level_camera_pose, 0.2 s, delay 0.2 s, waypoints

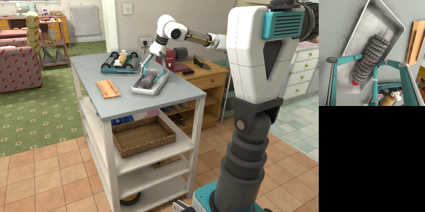R -57 432 1082, -33 94 10, -91 -35 24, 40, tips 0 -41 199, 6 18 194, -7 17 194. Base. Camera 1245, 1 49 87, 100 -2 0
R486608521467594510409465524040t500500500i500500500m500500500 B500500500

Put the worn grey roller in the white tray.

R486608520467594509409466524076t500490500i529505505m472505505
